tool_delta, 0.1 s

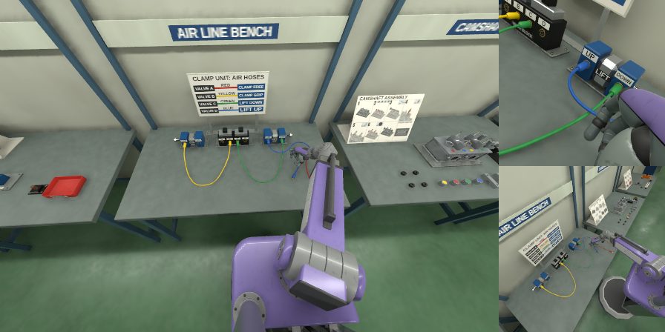R 252 778 567, -27 96 -10, -35 0 94, 14, tips 17 25 104, 17 71 105, 6 36 87, -8 32 78, -18 32 70. Base. Camera 855, 0 82 57, 100 0 0

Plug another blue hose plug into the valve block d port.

R487465506512499464499t500500501i500500499m500500500r500499499l500500500 B500500500
